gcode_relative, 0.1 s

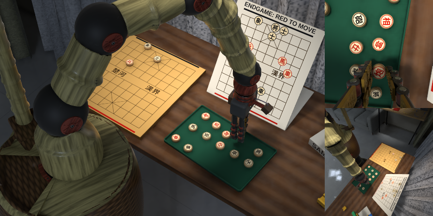R 596 1 62, 1 0 -100, 89 45 1, 28. Base. Camera -164 -852 1449, 32 58 -75, 86 -51 -3

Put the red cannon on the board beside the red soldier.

G91 G1 X-6.5 Y12.4 Z14.8 A0.1 B0.1 C-3.5 S0.0
